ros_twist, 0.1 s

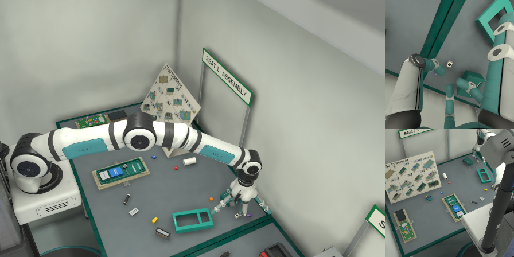R 728 -279 67, 0 0 -100, 40 92 0, 30, tips 0 -26 133, 113 -36 129, 13 17 133, -12 17 133, -111 -36 131. Base. Camera 85 -924 1182, 40 66 -64, 88 -47 7

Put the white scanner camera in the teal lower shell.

twist: {linear: {x: 0.002, y: 0.000, z: -0.005}, angular: {x: -0.01, y: -0.02, z: -0.29}}
gripper: {position: 0.025}
thumb: {thumb_x: 0.000, thumb_y: 0.012, thumb_z: -0.001}
index: {index_x: 0.000, index_y: 0.000, index_z: 0.000}
middle: {middle_x: 0.000, middle_y: 0.000, middle_z: 0.000}
ring: {ring_x: 0.000, ring_y: 0.000, ring_z: 0.000}
little: {little_x: 0.000, little_y: 0.000, little_z: 0.000}
cmd_vel: {linear: {x: 0.000, y: 0.000}, angular: {z: 0.00}}
